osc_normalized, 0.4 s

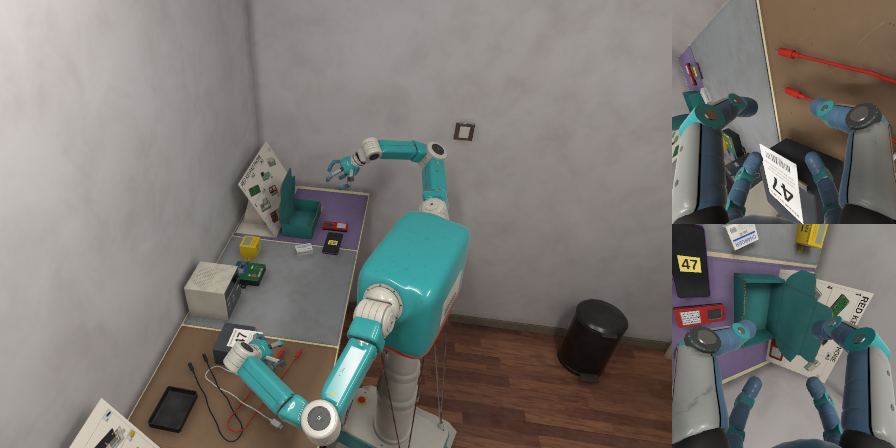R 483 -314 330, 66 12 -74, 73 -33 60, 69, tips 0 -42 123, 41 0 123, 0 41 123, -41 0 123. L 327 386 95, 11 -71 -69, -77 38 -51, 65, tips 0 39 123, 39 0 123, 0 -39 123, -39 0 123. Base. Camera -324 1164 1319, 38 -71 -59, -87 -49 2

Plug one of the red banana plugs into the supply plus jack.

[0.000, 0.000, 0.000, 0.000, 0.000, 0.000, -0.11, 0.000, 0.000, 0.000, 0.000, 0.000, 0.000, 0.000, 0.000, 0.000, 0.000, 0.000, 0.000, 0.003, -0.052, -0.028, 0.000, 0.000, 0.000, 0.38, 0.000, -0.041, -0.002, -0.040, 0.000, -0.006, 0.000, 0.041, -0.006, 0.040, 0.000, -0.006, 0.000, 0.000, 0.000]
